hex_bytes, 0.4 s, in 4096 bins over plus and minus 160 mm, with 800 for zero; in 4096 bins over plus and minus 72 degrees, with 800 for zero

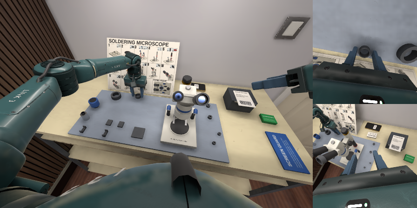R 289 188 259, -25 71 66, 93 0 36, 48. L -110 463 525, 0 100 0, -98 0 18, 44. Base. Head 10 46. Camera 1344, 0 72 70, 100 0 0

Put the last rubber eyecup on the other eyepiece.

80080080080080080090B7EF7F884880D7FF80199C800800800800800
